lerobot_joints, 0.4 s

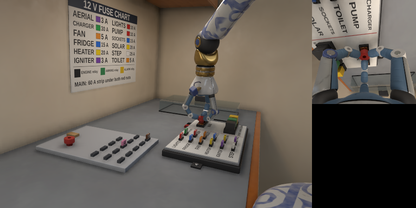R joints 26 32 -3 97 -4 48 -4, 492 -248 48, 2 -9 -100, 93 -37 5, 20, tips 0 -18 131, 17 9 132, -14 9 132. Torso joints 504. Base. Camera 144 435 254, 61 -76 -21, -77 -63 5
{"j1.pos": 25.8, "j2.pos": 31.7, "j3.pos": -2.6, "j4.pos": 96.9, "j5.pos": -3.6, "j6.pos": 48.3, "j7.pos": -4.1, "grip.pos": 14, "thumb_x.pos": 0.0, "thumb_y.pos": -17.8, "thumb_z.pos": 131.2, "index_x.pos": 16.9, "index_y.pos": 9.3, "index_z.pos": 132.3, "middle_x.pos": -13.6, "middle_y.pos": 9.5, "middle_z.pos": 132.0, "t1.pos": 504.0, "forward.pos": 0.0, "left.pos": 0.0, "turn_left.pos": 0.0}

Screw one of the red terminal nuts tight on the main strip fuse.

{"j1.pos": 16.0, "j2.pos": 32.4, "j3.pos": -15.4, "j4.pos": 97.2, "j5.pos": 5.4, "j6.pos": 47.9, "j7.pos": 42.0, "grip.pos": 4, "thumb_x.pos": 0.0, "thumb_y.pos": -5.4, "thumb_z.pos": 123.6, "index_x.pos": -2.0, "index_y.pos": 0.1, "index_z.pos": 118.0, "middle_x.pos": 2.4, "middle_y.pos": -2.5, "middle_z.pos": 118.0, "t1.pos": 504.0, "forward.pos": 0.1, "left.pos": 0.0, "turn_left.pos": 0.0}
